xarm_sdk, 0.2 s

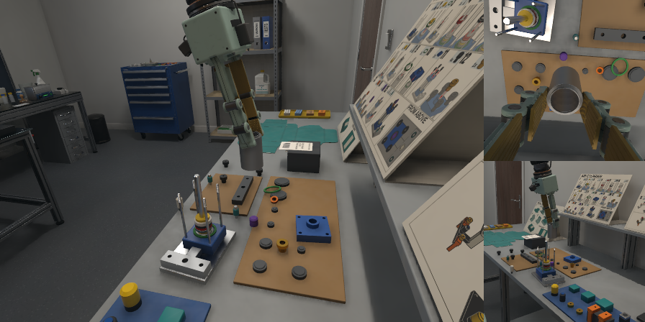R 766 202 1056, 25 -9 -96, 40 91 2, 51. Camera 707 -368 1248, 6 91 -42, 99 -9 -5
arm.set_servo_cartesian([765.7, 202.3, 1055.6, 178.9, 15.2, 155.9])
arm.set_gripper_position(246)

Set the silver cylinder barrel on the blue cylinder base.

arm.set_servo_cartesian([719.4, 181.4, 1077.6, 179.8, 14.2, 155.1])
arm.set_gripper_position(198)
